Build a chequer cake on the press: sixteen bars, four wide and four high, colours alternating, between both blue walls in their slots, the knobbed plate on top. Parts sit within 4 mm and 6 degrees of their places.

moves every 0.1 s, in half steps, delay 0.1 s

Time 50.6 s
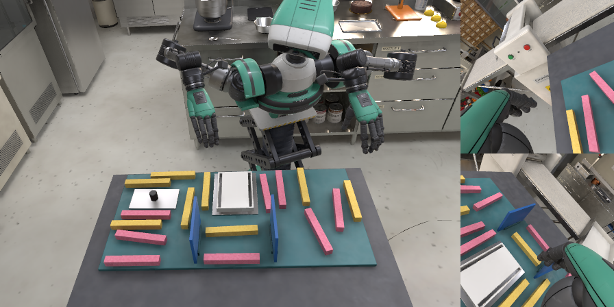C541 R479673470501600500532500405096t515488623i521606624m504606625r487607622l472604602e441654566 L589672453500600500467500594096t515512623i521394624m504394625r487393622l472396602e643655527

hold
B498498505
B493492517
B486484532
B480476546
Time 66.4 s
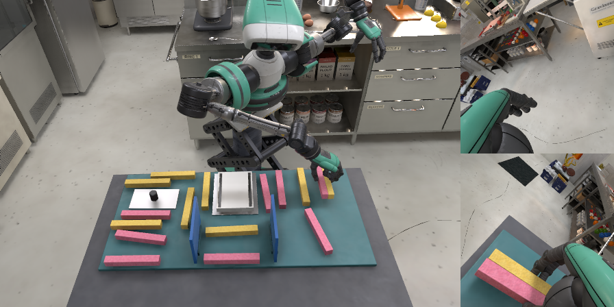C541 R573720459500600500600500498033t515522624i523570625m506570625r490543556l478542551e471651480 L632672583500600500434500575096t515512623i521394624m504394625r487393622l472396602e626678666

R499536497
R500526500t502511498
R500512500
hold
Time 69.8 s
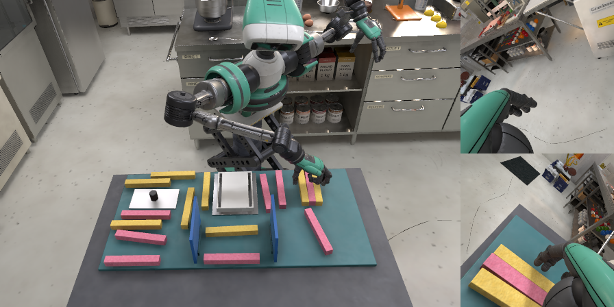C541 R561720459500600500600500498078t515500625i524593625m507593625r490540566l478539560e458659482 L632672583499600500434499575096t515512623i521394624m504394625r487393622l472396602e626678666

R499412502
R499404504
R499400504
R499400504
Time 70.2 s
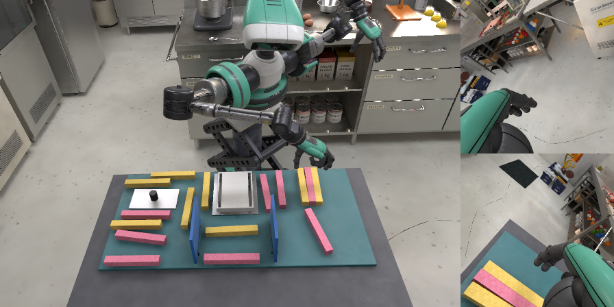C541 R561699460500600500600500498078t515500625i524593625m507593625r490540566l478539560e457654484 L632672583499600500434499575096t515512623i521394624m504394625r487393622l472396602e626678666

R501404504
R501410504
R499426504
R499446502
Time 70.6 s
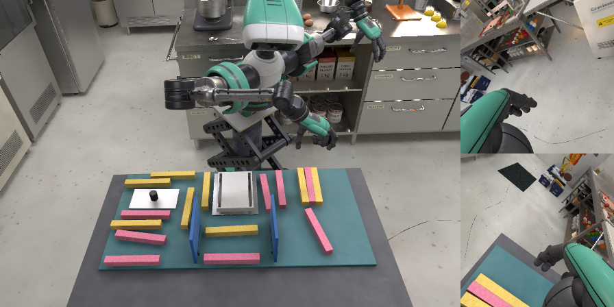C541 R561680461500600500600500498078t515500625i524593625m507593625r490540566l478539560e459648486 L632672583499600500434500575096t515512623i521394624m504394625r487393622l472396602e626678666

R500472500
R500492500
hold
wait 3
R498498499498500499500
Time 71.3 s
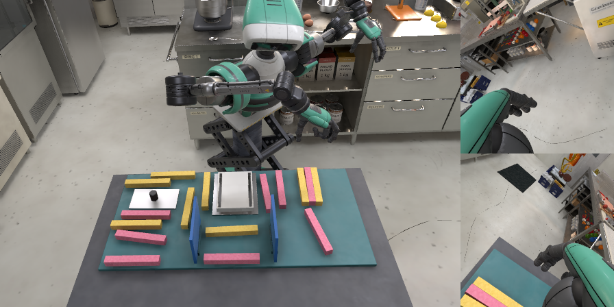C541 R561677461500600500600500498078t515500625i524593625m507593625r490540566l478539560e460646487 L632672583500600500434500575096t515512623i521394624m504394625r487393622l472396602e626678666

R493492496
R485484488495498496500
R477476481492496493500e480504508
R470468477491494490500e475504511
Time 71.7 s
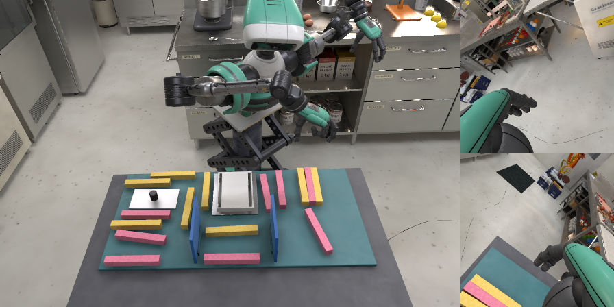C541 R558674458503600496600497500078t515500625i524593625m507593625r490540566l478539560e457647488 L632672583499600500434499575096t515512623i521394624m504394625r487393622l472396602e626678666

R462462474489492488500e471510511
R455460470487492487500e468514512
R447458465486492485500e466518512
R441456463486494485500e464522513
